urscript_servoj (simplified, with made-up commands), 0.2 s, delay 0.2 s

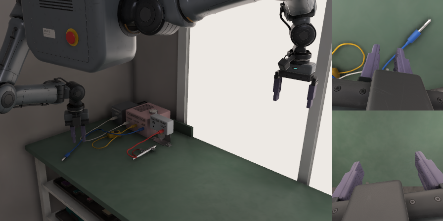R joints -8 111 -7 109 -68 14 112, 359 -536 365, 0 0 -100, 0 -100 0, 94. L joints -43 -4 11 124 -29 -79 -116, 175 257 70, 1 -1 -100, -73 69 -2, 28. Torso joints 593. Base. Camera -787 -846 784, 76 53 -38, 57 -82 1
right: servoj([-0.1450, 1.9299, -0.1306, 1.9049, -1.1868, 0.2445, 1.9554])
right: rq_move(0)
left: servoj([-0.7507, -0.0756, 0.1883, 2.1643, -0.5077, -1.3862, -2.0180])
left: rq_move(178)
set_torso([0.593])
set_base([0.000, 0.000, 0.0000])

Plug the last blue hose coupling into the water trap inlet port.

right: servoj([-0.1466, 1.9289, -0.1312, 1.9051, -1.1854, 0.2425, 1.9554])
left: servoj([-0.8278, -0.0531, 0.2471, 2.1797, -0.6431, -1.3121, -2.1938])
set_torso([0.594])
set_base([0.000, 0.000, -0.0003])
